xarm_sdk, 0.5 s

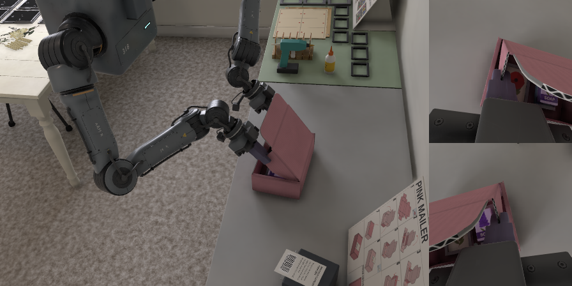R 494 -73 145, 70 0 -72, -5 -100 -5, 2. L 489 132 144, 70 3 -71, 10 -99 5, 2. Base. Camera 779 -989 1131, -32 65 -68, 93 35 -10
right.set_servo_cartesian([494.3, -73.3, 145.2, -175.6, -44.2, -6.2])
right.set_gripper_position(17)
left.set_servo_cartesian([488.9, 131.9, 144.3, 175.7, -44.3, 8.6])
left.set_gripper_position(17)
base.move(0.0, 0.0, 0.0)

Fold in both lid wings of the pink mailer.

right.set_servo_cartesian([481.7, -71.6, 125.0, -174.2, -53.4, -6.7])
right.set_gripper_position(1)
left.set_servo_cartesian([476.7, 133.8, 125.6, 174.1, -53.6, 9.5])
left.set_gripper_position(1)
base.move(0.1, 0.0, 0.0)
